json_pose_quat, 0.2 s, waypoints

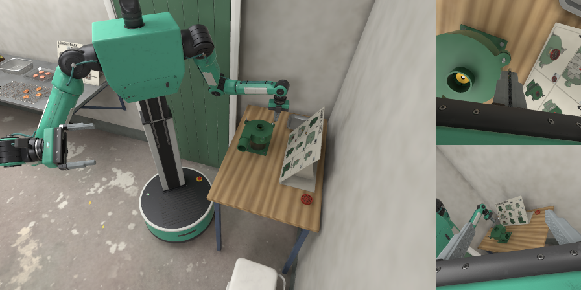R 480 -225 615, 9 99 -11, 91 -13 -40, 110. L 154 661 198, 0 -1 -100, 50 87 0, 2. Base. Camera 1116 -29 1151, -66 22 -72, 34 94 -2
{"right": {"position": [0.480, -0.225, 0.615], "rotation": [0.540, -0.643, -0.379, -0.389], "gripper": 0.110}, "left": {"position": [0.154, 0.661, 0.198], "rotation": [0.002, 0.258, 0.966, -0.002], "gripper": 0.002}, "base": [0.000, 0.000, 0.000]}

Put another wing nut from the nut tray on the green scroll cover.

{"left": {"position": [0.139, 0.659, 0.197], "rotation": [0.002, 0.258, 0.966, -0.003], "gripper": 0.000}, "base": [0.000, -0.001, 0.000]}
